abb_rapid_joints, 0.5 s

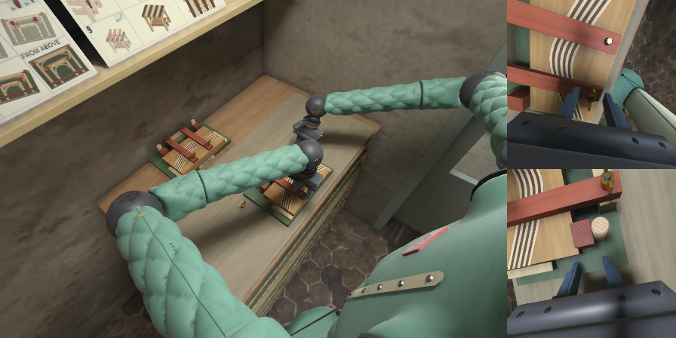R joints 39 64 -64 101 86 -66 -70, 654 -384 45, -6 37 -93, 99 16 0, 40. L joints 71 7 -105 107 67 -80 25, 496 -213 91, -1 0 -100, -98 -19 1, 44. Torso joints 900. Base. Camera 199 224 914, 48 -36 -80, -66 -75 -5
T_ROB_R: MoveAbsJ [39.3,63.5,-63.6,101.3,86.5,-65.5,-70.3], vmax, fine, tool0;
T_ROB_R: g_MoveTo 39.7;
T_ROB_L: MoveAbsJ [70.9,6.9,-104.7,106.6,66.7,-80.0,25.4], vmax, fine, tool0;
T_ROB_L: g_MoveTo 43.7;
Set_torso [899.9];
Set_base [0.0,0.0,0.0];

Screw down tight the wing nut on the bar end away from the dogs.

T_ROB_R: MoveAbsJ [38.9,63.2,-64.0,100.9,85.7,-65.1,-70.3], vmax, fine, tool0;
T_ROB_R: g_MoveTo 39.9;
T_ROB_L: MoveAbsJ [70.3,3.7,-105.2,108.0,65.4,-81.3,30.0], vmax, fine, tool0;
Set_torso [899.0];
